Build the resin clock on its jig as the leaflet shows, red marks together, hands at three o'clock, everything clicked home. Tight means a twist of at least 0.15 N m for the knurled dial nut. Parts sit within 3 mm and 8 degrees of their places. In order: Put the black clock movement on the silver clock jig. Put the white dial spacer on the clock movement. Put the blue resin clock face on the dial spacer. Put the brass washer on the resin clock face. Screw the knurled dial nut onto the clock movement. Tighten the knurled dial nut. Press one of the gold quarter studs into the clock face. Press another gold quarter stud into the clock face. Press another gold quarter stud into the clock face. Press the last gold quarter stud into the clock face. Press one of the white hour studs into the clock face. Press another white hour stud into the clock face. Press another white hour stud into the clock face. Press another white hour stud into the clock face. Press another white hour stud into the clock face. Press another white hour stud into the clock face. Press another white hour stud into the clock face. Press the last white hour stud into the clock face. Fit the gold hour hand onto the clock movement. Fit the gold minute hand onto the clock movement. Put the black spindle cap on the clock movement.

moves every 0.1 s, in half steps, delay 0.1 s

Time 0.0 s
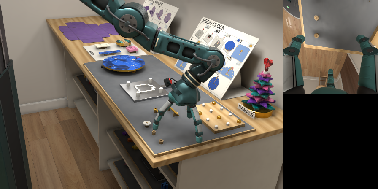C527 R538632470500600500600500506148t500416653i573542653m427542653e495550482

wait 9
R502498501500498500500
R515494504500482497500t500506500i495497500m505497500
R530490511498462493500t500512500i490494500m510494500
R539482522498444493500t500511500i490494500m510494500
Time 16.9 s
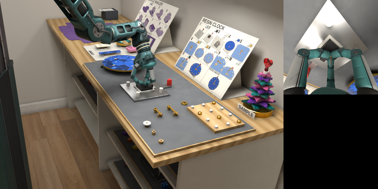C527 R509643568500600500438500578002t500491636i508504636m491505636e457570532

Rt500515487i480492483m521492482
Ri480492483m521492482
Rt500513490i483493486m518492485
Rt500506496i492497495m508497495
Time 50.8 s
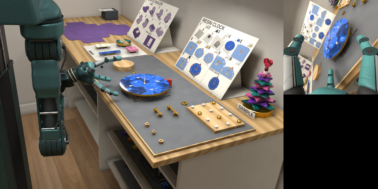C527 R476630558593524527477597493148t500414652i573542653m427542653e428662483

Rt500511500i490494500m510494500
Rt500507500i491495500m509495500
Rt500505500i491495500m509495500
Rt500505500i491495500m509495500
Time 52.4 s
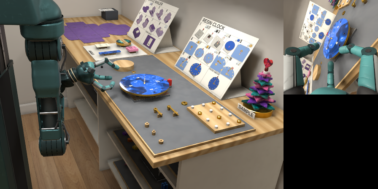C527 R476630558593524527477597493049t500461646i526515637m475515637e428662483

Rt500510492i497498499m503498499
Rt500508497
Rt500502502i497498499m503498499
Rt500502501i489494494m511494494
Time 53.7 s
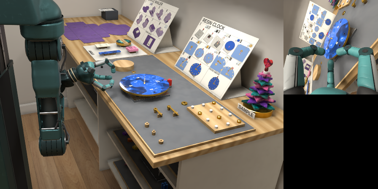C527 R476629558593524527477597493034t500475637i522513636m478512636e428662483

R500466500e500464500
R500456500e499458502
R500448500e499456504
R500448500e499458504
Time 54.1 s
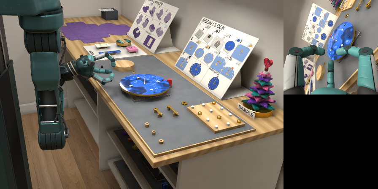C527 R476621558593524527477597493034t500475637i522513636m478512636e428656483

R500456500e500458503
R500458500e500458500
R500458500e500458500
R500458500e500458500
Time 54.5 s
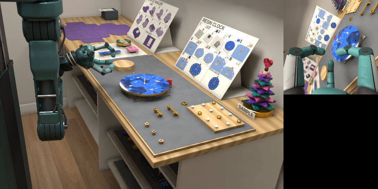C527 R476611558593524527477597493034t500475637i522513636m478512636e428647484

R500458500e500458500
R500460500e501458498
R500460500e501458498
R500456500e500458500
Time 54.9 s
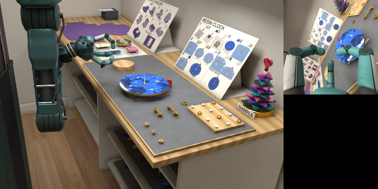C527 R476602558593524527477597493034t500475637i522513636m478512636e428638484

R500458500e500458500
R500458500e500458500
R500458500e501458498
R500458500e500458500
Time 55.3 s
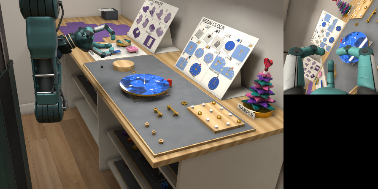C527 R476593558593524527477597493034t500475637i522513636m478512636e428629484

R500462500e500458497
R500468500e501458493
R500478500e501466493
hold
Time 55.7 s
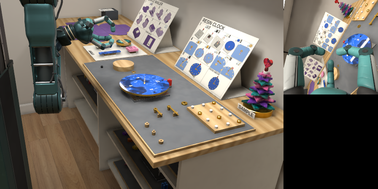C527 R476585558593524527477597493034t500475637i522513636m478512636e428618483

hold
hold
hold
hold
R499512523511492509500
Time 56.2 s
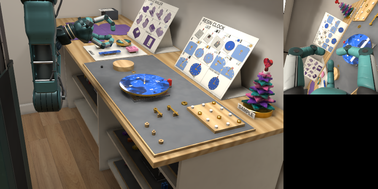C527 R476585558593524527477597493034t500475637i522513636m478512636e428618483

R496526549523484519500
R492536573536478529500
R488542588543474535500
R487540595550474540500
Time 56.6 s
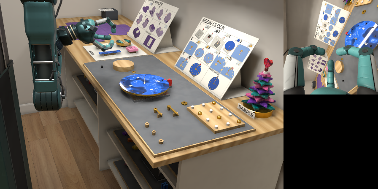C527 R475590568586530541465594505034t500475637i522513636m478512636e427618487

R484536595554474544500
R485530591556476545500
R486524587556480548500
R491514581558484550500
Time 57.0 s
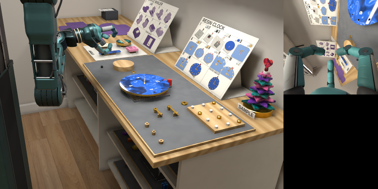C527 R471599592563532571432567531034t500475637i522513636m478512636e426618497

R495508576558486550500
R500504570558490550500
R505500561555494550500
R510496554556498551500
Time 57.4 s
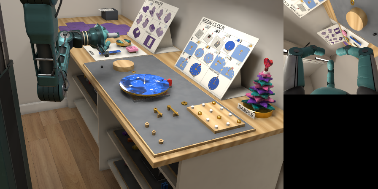C527 R470600608547518587412521543034t500475637i522513636m478512636e427618505

R516492549556500551500
R524492543556504551500
R532492537555506550500
R537492530554508551500
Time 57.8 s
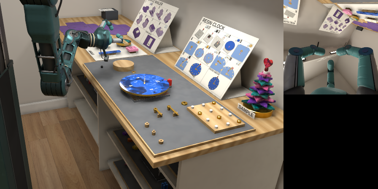C527 R474598619545497589415469542034t500475637i522513636m478512636e428616513

R541494526554512551500
R545498518554516551500
R548502514552518553500
R552506509551520552500
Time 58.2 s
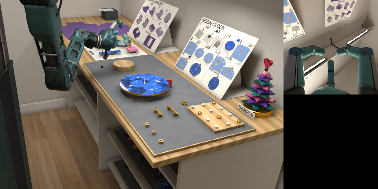C527 R484597623557482580438426527034t500475637i522513636m478512636e431614521

R556512504550522553500
R557518500550524553500
R555522496548526552500
R552528493545528552500
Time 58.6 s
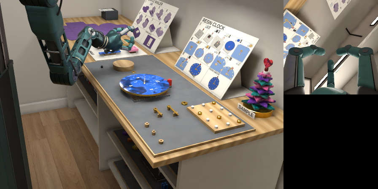C527 R494599624574480564470405505034t500475637i522513636m478512636e433612526

R550532492545530552500
R547538489542532553500
R543542489541534554500
R537546486541536554500
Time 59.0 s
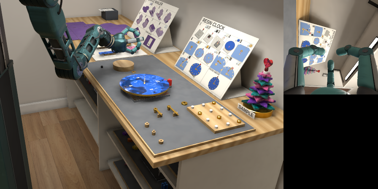C527 R506607622591495541506404474034t500475637i522513636m478512636e437609532

R531548487540536553500
R523550488540538553500
R516550490537540553500
R510550490535540555500
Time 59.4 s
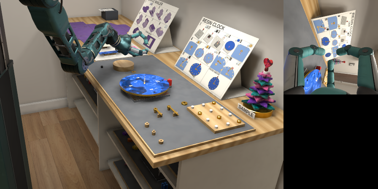C527 R513619618595528514531427439034t500475637i522513636m478512636e443604539

R504550493533540555500
R495548493531542554500
R487544497531544554500
R482538500530544555500
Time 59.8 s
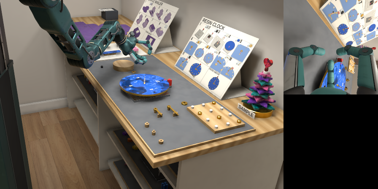C527 R513630616582558499532454417034t500475637i522513636m478512636e447600542

R477532507529544557500
R471522510526546557500
R466514516524546556500
R464506519521546556500
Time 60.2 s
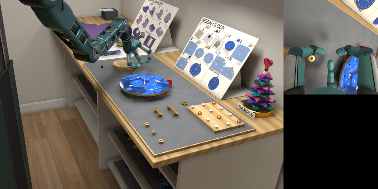C527 R506638618545589492511486402034t500475637i522513636m478512636e454594547

R464504519520544555500
R468506518518538548500
R474510513515532538500
R484516507509518523500
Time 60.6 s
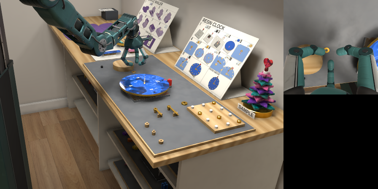C527 R499640621510599496486497401034t500475637i522513636m478512636e458590549

R494520501504506508500
R500514500
R500506500
hold
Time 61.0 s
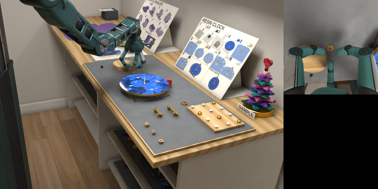C527 R496643622500600500477499403034t500475637i522513636m478512636e459590549

hold
hold
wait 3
R501514498
R501528498
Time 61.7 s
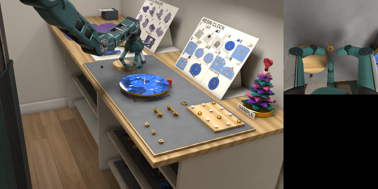C527 R496644622500600500478500403034t500475637i522513636m478512636e459590549

R503534500502502501500
R503530500
R501518498
hold
